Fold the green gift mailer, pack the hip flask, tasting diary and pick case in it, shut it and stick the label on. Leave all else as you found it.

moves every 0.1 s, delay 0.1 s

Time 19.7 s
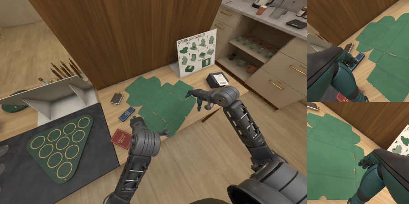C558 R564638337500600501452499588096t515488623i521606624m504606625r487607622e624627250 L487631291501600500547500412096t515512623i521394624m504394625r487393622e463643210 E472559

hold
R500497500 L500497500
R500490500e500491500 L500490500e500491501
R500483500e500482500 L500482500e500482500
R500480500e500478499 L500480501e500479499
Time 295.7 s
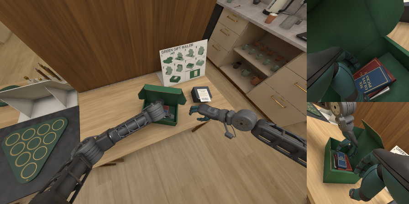C559 R562638311480597516425474561038t515521624i524574625m507574625r490540566e643575220 L512657329501600502485502401070t515496624i524411625m507411625r490460565e428625262 E500560

L473477481500501500500
L466484482501506500500
L467489488503511499500
L468492493503514498500e454491485
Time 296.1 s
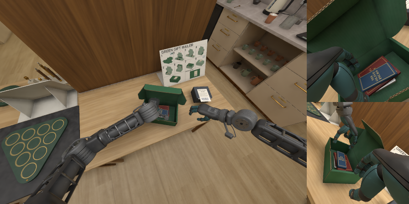C559 R561638310480597516425474561039t515520624i524574625m507574625r490540566e643575220 L501648323502600503479504402070t515496624i524411625m507411625r490460566e413625257 E500560

L469493494503516497500e454488484
L468493495503516497500e455486482
L468494494503516497500
L468493495504516497500
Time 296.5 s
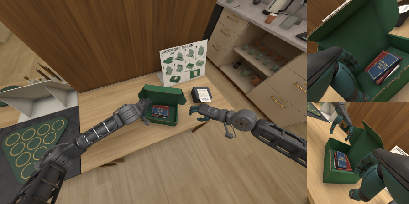C559 R561638310480597516425474561039t515520624i524574625m507574625r490540566e643575220 L488645320507599508457510410070t515496624i524411625m507411625r490460566e394619249 E500560

L470494496504515497500
L482496498502510498500
L494499500
hold
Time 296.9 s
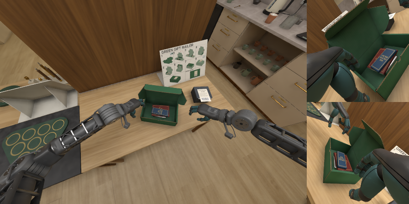C559 R561638310480597516425474561039t515520624i524574625m507574625r490540566e643575220 L478643319512599510443515420070t515496624i524411625m507411625r490460566e384613244 E500560

hold
R500498505496502506500 L494497506496501494500t500494500i500506500m500506500
R501496510492503512500 L489493513493501488500t500488500i500512500m500512500
R502495512490504515500 L487491518492501485500i500512500m500512500
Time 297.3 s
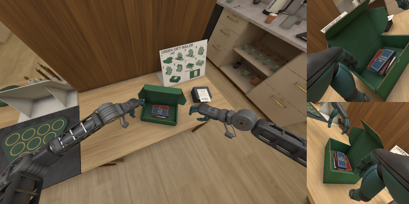C559 R562638312475596513428472563039t515520624i524574625m507574625r490540566e643576222 L477643320518598506442515420064t515493625i524414625m507414625r490460566e382611243 E500560

R502495512490505515500 L487491517492502485500t500490500i500506500m500506500
R502496511491505515500 L488491516492502485500t500497500i500505500m500505500
R502496511491505515500 L487492516491501485500t500497500
R502495512491504515500 L487493516491501485500i500502500m500502500
